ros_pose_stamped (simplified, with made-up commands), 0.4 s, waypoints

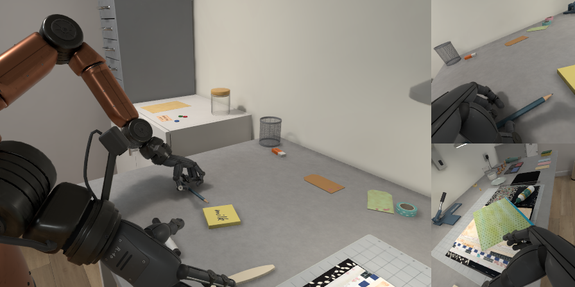R 536 -59 192, 48 73 -48, 66 -66 -36, 81, tips 13 -10 103, 18 89 104, 3 90 105, -11 90 102. L 447 425 9, 32 -36 -88, -74 -67 0, 15, tips 14 -20 90, 14 -59 92, 5 -37 62, -9 -34 56. Camera 583 -371 454, -8 93 -36, 100 8 -1
right_pose: {position: {x: 0.5358, y: -0.0592, z: 0.1915}, orientation: {x: -0.826, y: -0.242, z: -0.386, w: 0.331}}
right_gripper: {position: 0.0806}
right_thumb: {thumb_x: 0.0125, thumb_y: -0.0103, thumb_z: 0.1033}
right_index: {index_x: 0.0178, index_y: 0.0890, index_z: 0.1043}
right_middle: {middle_x: 0.0033, middle_y: 0.0896, middle_z: 0.1053}
right_ring: {ring_x: -0.0106, ring_y: 0.0899, ring_z: 0.1022}
left_pose: {position: {x: 0.4473, y: 0.4246, z: 0.0089}, orientation: {x: 0.886, y: -0.391, z: 0.227, w: 0.101}}
left_gripper: {position: 0.0149}
left_thumb: {thumb_x: 0.0142, thumb_y: -0.0201, thumb_z: 0.0904}
left_index: {index_x: 0.0142, index_y: -0.0588, index_z: 0.0917}
left_middle: {middle_x: 0.0053, middle_y: -0.0366, middle_z: 0.0620}
left_ring: {ring_x: -0.0086, ring_y: -0.0338, ring_z: 0.0556}

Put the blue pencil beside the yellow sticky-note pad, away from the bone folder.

right_pose: {position: {x: 0.5354, y: -0.0592, z: 0.1921}, orientation: {x: -0.826, y: -0.242, z: -0.386, w: 0.331}}
left_pose: {position: {x: 0.4282, y: 0.4130, z: 0.0589}, orientation: {x: 0.863, y: -0.384, z: 0.299, w: 0.139}}
left_gripper: {position: 0.0151}
left_thumb: {thumb_x: 0.0142, thumb_y: -0.0201, thumb_z: 0.0903}
left_index: {index_x: 0.0136, index_y: -0.0591, index_z: 0.0918}
left_middle: {middle_x: 0.0054, middle_y: -0.0366, middle_z: 0.0615}
left_ring: {ring_x: -0.0086, ring_y: -0.0338, ring_z: 0.0557}
